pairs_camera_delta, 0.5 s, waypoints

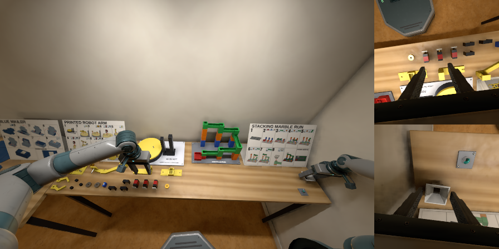R 764 327 786, 3 57 82, -99 -9 10, 74. L -238 254 671, 0 72 69, -100 -2 2, 60. Base. Camera 814, 0 -73 -69

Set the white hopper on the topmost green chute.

R: position x=+0 y=+2 z=+2 rotation rx=-0.1 ry=+0.0 rz=+0.0 grip=-40 | L: position x=+0 y=+0 z=+0 rotation rx=+0.0 ry=+0.0 rz=-0.1 | base forward=+0 left=+0 turn_left=+0.0
